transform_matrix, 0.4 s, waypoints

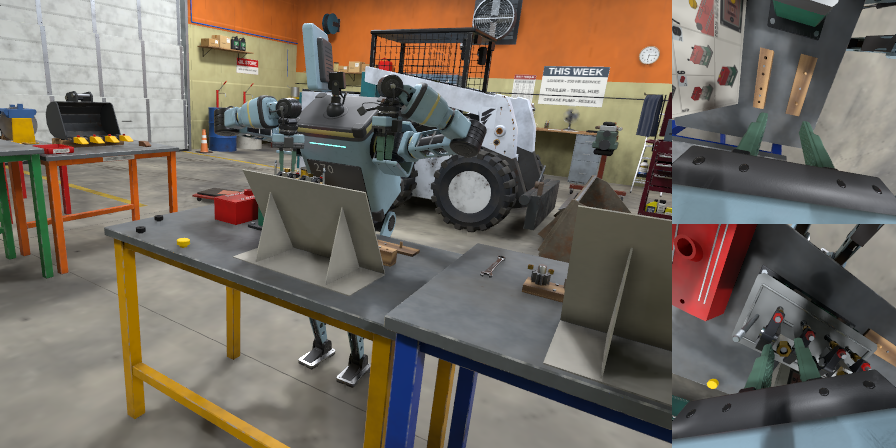R 389 -22 1009, 0 0 -100, -69 72 0, 29. L 382 360 1097, 0 1 -100, -100 0 0, 46. Base. Camera 1659 1011 1269, -81 -52 -27, -55 83 6
right matrix: -0.724 -0.689 0.000 0.389 -0.689 0.724 0.004 -0.022 -0.003 0.003 -1.000 1.009; gripper: 0.029
left matrix: 0.002 -1.000 -0.002 0.382 -1.000 -0.002 0.007 0.360 -0.007 0.002 -1.000 1.097; gripper: 0.046
base: 0.000 0.000 0.000

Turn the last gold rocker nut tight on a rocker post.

right matrix: -0.660 -0.751 -0.002 0.389 -0.751 0.660 0.003 -0.022 -0.001 0.004 -1.000 1.009
left matrix: 0.002 -1.000 -0.002 0.381 -1.000 -0.002 0.007 0.360 -0.007 0.002 -1.000 1.097
